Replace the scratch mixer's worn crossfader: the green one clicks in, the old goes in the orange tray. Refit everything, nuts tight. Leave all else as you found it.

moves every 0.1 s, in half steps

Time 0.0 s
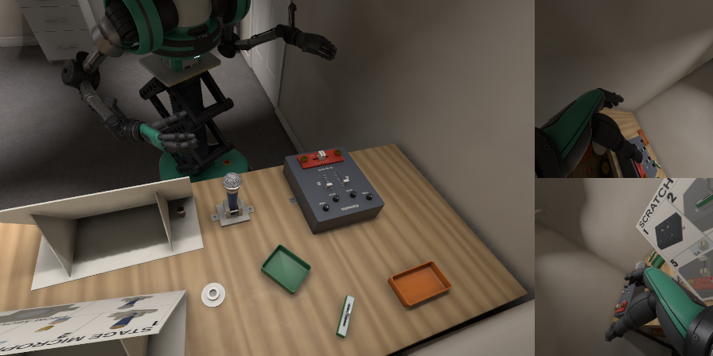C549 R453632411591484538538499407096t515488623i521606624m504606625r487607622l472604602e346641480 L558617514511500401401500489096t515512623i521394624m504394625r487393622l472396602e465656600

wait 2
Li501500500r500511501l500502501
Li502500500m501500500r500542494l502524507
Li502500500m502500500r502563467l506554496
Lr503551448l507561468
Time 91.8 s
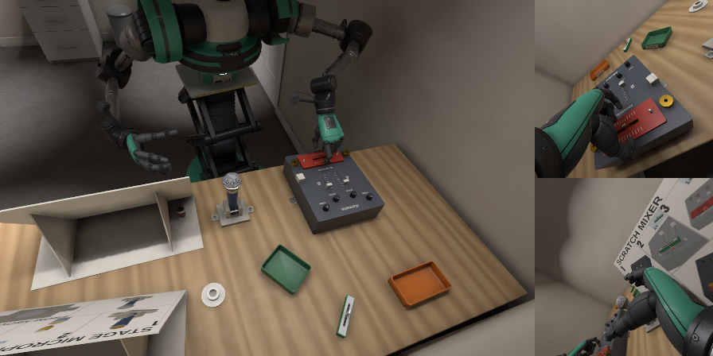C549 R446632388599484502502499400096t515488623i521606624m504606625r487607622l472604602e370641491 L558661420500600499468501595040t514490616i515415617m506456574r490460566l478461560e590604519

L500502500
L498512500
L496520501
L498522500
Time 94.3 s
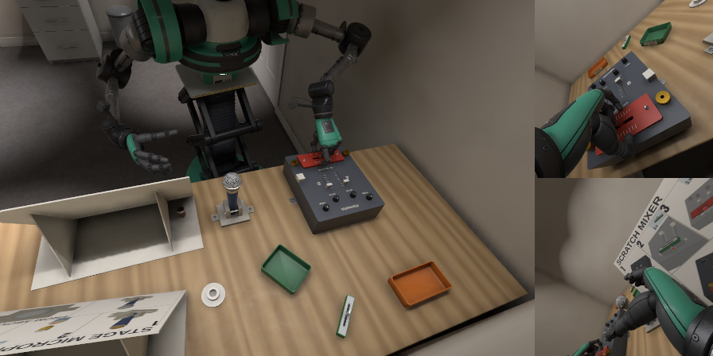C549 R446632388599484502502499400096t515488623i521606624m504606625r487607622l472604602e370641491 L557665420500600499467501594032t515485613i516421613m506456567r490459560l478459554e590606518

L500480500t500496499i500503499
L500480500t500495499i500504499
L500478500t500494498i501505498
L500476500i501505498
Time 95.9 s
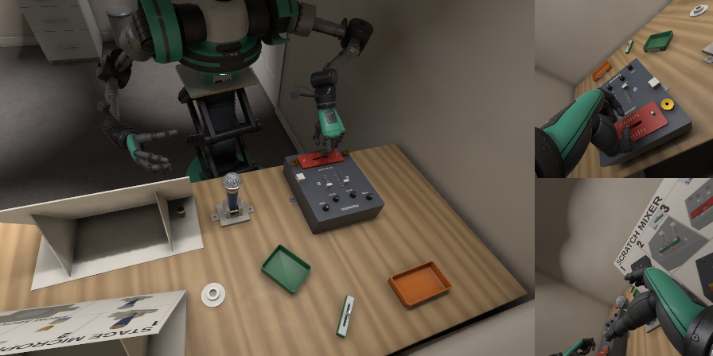C549 R446632388599484502502499400096t515488623i521606624m504606625r487607622l472604602e370641491 L557656420500600499467501594013t517475607i518438608m506456574r490460566l479461559e591602519

Lt500496500i500505500
L500506500t500503500i499490500
L500516500t499510501i498483500
L500526502t498516505i497479505
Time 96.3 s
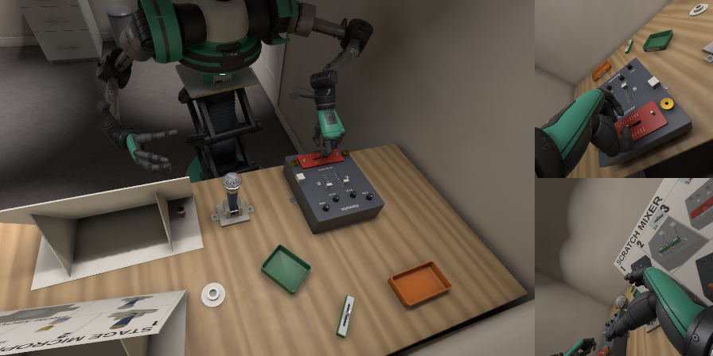C549 R446632388599484502502499400096t515488623i521606624m504606625r487607622l472604602e370641491 L557658420500600499467501594017t517476607i517432608m506456574r490460566l479461559e591603519

L500528502t497515509i498484509
L500520500
Lt499504504
L500502500t500501501i500499501
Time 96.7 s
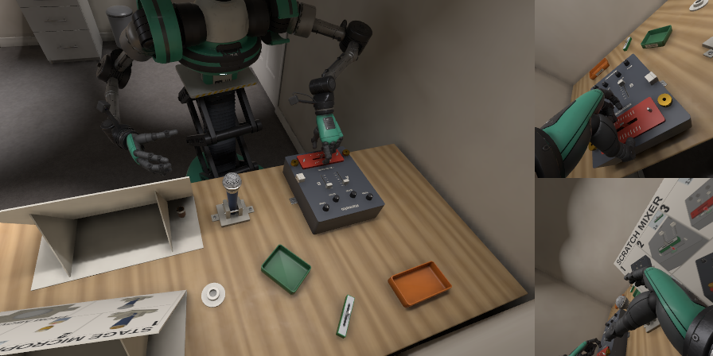C549 R446632388599484502502499400096t515488623i521606624m504606625r487607622l472604602e370641491 L557662420500600499467501594040t514491616i515416617m506456574r490460566l479461559e590605519

hold
Lt501500500
L500506500
L500518500500502500500
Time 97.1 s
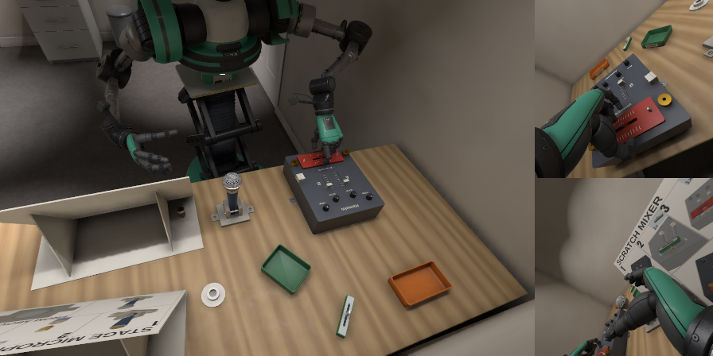C549 R446632388599484502502499400096t515488623i521606624m504606625r487607622l472604602e370641491 L557663420500600499467501594040t515491616i515415617m506456574r490460566l479461559e590605519

L500526500
L500524498500502500500
L500516500
hold
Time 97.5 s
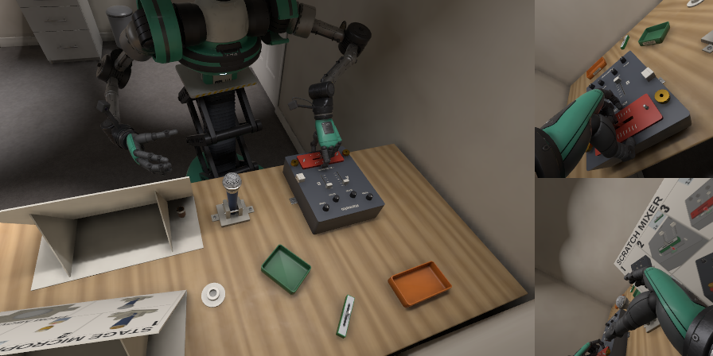C549 R446632388599484502502499400096t515488623i521606624m504606625r487607622l472604602e370641491 L557667420500600499468501595040t515491616i515415617m506456574r490460566l479461559e590606518

L500508500
Lt500501501
hold
L502510500t501495493i500505492
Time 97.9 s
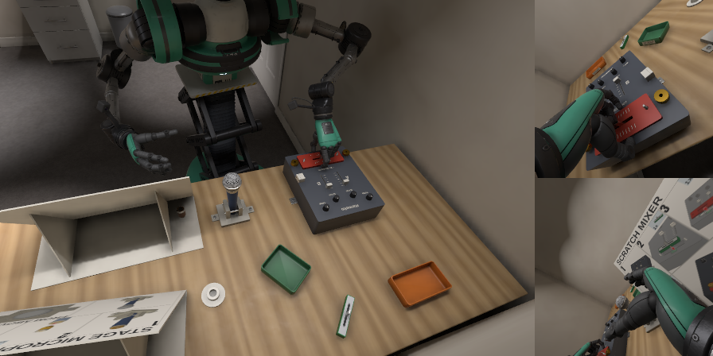C549 R446632388599484502502499400096t515488623i521606624m504606625r487607622l472604602e370641491 L557667420500600500468500595040t514491616i515415617m506456574r490460566l479461559e590606518

L502512500
L502514500t501495493i500503495
L500510500t500497502i501505502
L500510502t500488502i502513501m500500499r500500497l500500498
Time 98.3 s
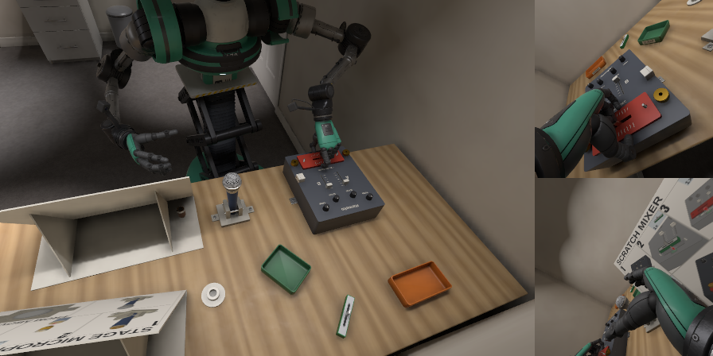C549 R446632388599484502502499400096t515488623i521606624m504606625r487607622l472604602e370641491 L557668420500600499468501595035t515487610i515418611m506456572r490460566l479461559e590607518

Lt501479499i503522496m500500497
Lt502476496i504524493r500500497l501500497
Lt502476495i503523492m500500497r500500497
L500508502m500500497r500500497l501499498
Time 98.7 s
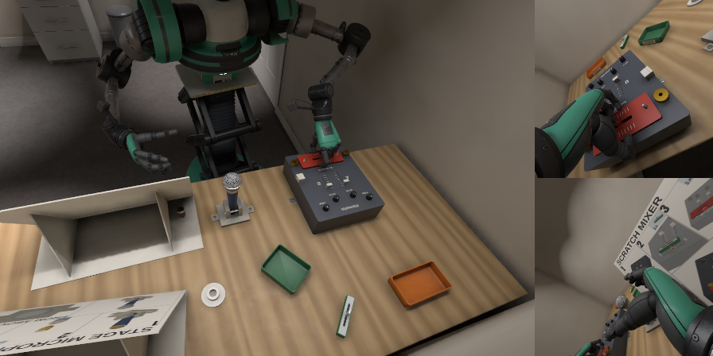C549 R446632388599484502502499400096t515488623i521606624m504606625r487607622l472604602e370641491 L557668420500600499468501595033t515486611i516421612m506456569r490460562l479461556e590607518

L500500502m500500497r500500497l500500498
L500494502t502479495i503520494m500500497r500500497l500500498
L500488502
L500484500t502483497i503517495m500499498r500499498l500499498
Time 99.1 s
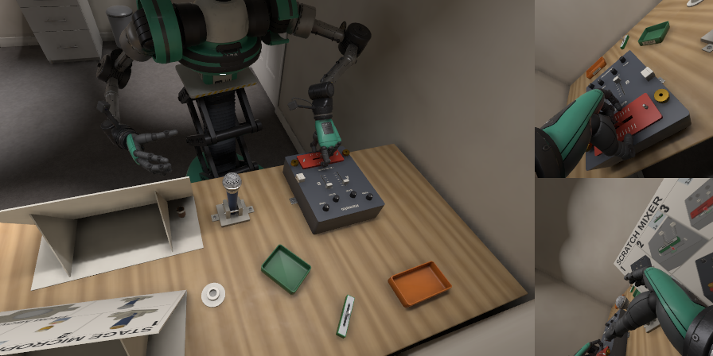C549 R446632388599484502502499400096t515488623i521606624m504606625r487607622l472604602e370641491 L557667420500600499468501595032t515485611i515421612m506456565r490460559l479460554e590606519

L500480500
L500480500t501482496i503518495
L500480500t501481495i503519494r499499499l500499499
L500480500
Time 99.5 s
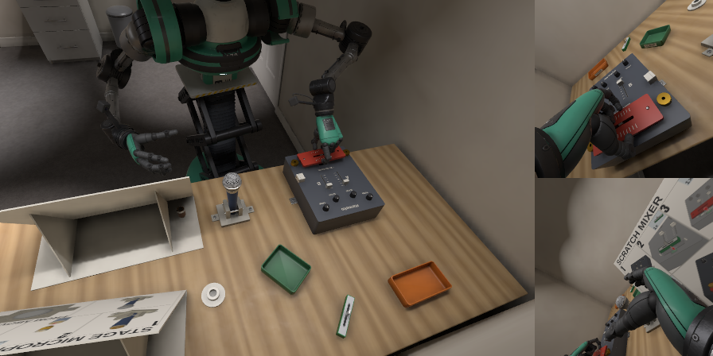C549 R446632388599484502502499400096t515488623i521606624m504606625r487607622l472604602e370641491 L557663420500600499468501595032t516485612i516421612m506455564r490459558l479459552e590605519

L500478500t501479494i503520493r499499499
L500474500
L500474500t501478493i502522492m500500499r500499499e502484500
L500480500
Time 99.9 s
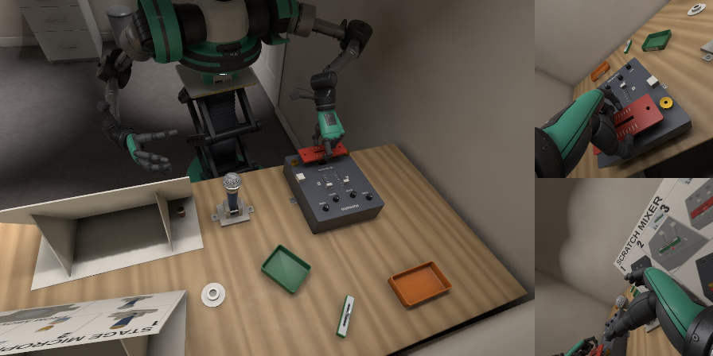C549 R446632388599484502502499400096t515488623i521606624m504606625r487607622l472604602e370641491 L557658420500600499468501595032t516485612i516421612m506455564r490458557l478458552e590603519

hold
hold
hold
L505500486
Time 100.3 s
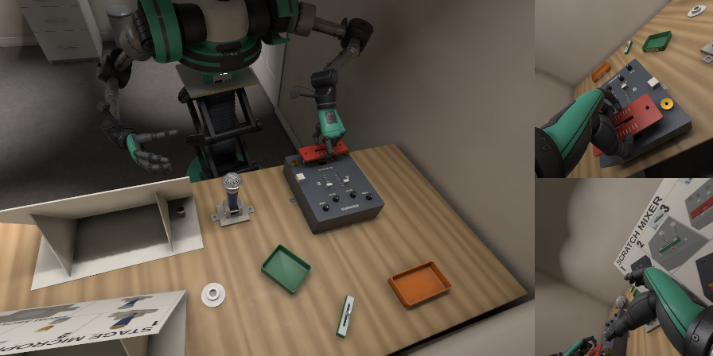C549 R446632388599484502502499400096t515488623i521606624m504606625r487607622l472604602e370641491 L557657420500600499468501595032t516485612i515421612m506455563r490458556l478458552e591602519

L512500472
L514500464
L513500462
L513500462
